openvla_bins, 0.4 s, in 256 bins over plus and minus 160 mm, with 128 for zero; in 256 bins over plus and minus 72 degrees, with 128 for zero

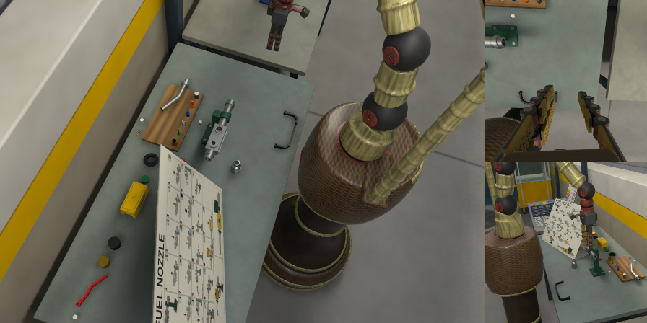R 120 -451 1588, -9 46 89, 23 -86 46, 40. Base. Camera 1556, 9 -45 -89

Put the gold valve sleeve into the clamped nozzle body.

128 126 130 128 128 128 77 128 146 128
